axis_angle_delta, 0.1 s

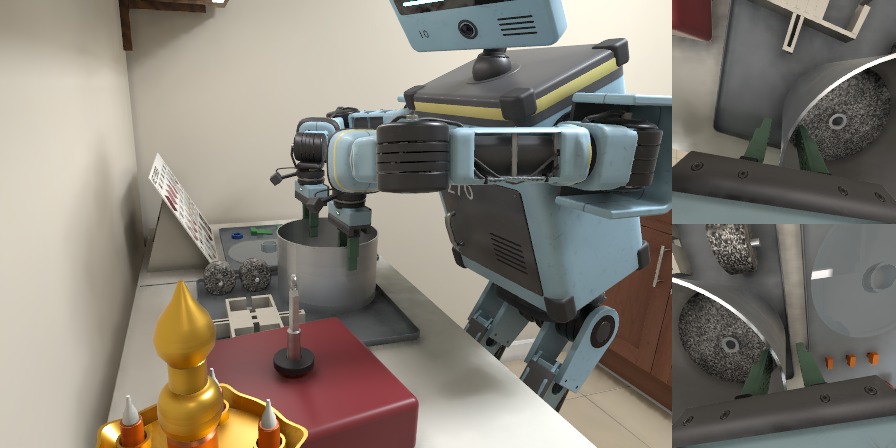R 340 -329 904, 0 1 -100, 0 -100 -1, 34. L 341 -99 904, 0 0 -100, 0 -100 0, 34. Base. Camera 731 752 1261, -38 -88 -28, -92 39 2

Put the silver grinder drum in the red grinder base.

right position: 0.0 0.0 -0.2
left position: 0.0 0.0 -0.1; rotation: -0.83 -0.56 0.00 0.1
